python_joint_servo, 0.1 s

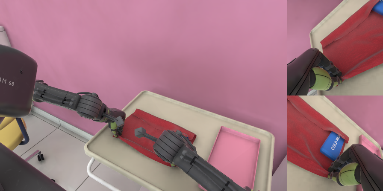R joints 68 42 -76 124 39 -91 78, 453 -122 790, 1 0 -100, 100 -2 1, 0, tips 16 37 126, 22 49 125, 4 49 126, -13 47 122, -27 48 110. L joints 81 44 -90 123 45 -81 82, 458 125 789, 0 0 -100, -100 1 0, 0, tips 14 -37 126, 22 -50 126, 4 -51 126, -12 -47 122, -28 -49 109. Torso joints 278. Base. Camera 23 -250 1381, 70 42 -58, 52 -85 1
right.servo_j([1.191, 0.731, -1.332, 2.171, 0.675, -1.584, 1.360])
right.gripper.move(0.000)
right.move_thumb(0.016, 0.037, 0.126)
right.move_index(0.022, 0.049, 0.125)
right.move_middle(0.004, 0.049, 0.126)
right.move_ring(-0.013, 0.047, 0.122)
right.move_little(-0.027, 0.048, 0.110)
left.servo_j([1.416, 0.769, -1.579, 2.146, 0.778, -1.419, 1.430])
left.gripper.move(0.000)
left.move_thumb(0.014, -0.037, 0.126)
left.move_index(0.022, -0.050, 0.126)
left.move_middle(0.004, -0.051, 0.126)
left.move_ring(-0.012, -0.047, 0.122)
left.move_little(-0.028, -0.049, 0.109)
torso.move(0.278)
base.move(0.000, 0.000, 0.000)

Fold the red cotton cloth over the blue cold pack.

right.servo_j([1.208, 0.728, -1.316, 2.162, 0.696, -1.591, 1.345])
right.move_thumb(0.016, 0.051, 0.121)
right.move_index(0.021, 0.042, 0.122)
right.move_middle(0.005, 0.044, 0.124)
left.servo_j([1.434, 0.762, -1.563, 2.139, 0.803, -1.430, 1.418])
left.move_thumb(0.016, -0.052, 0.121)
left.move_index(0.021, -0.044, 0.123)
left.move_middle(0.004, -0.047, 0.124)
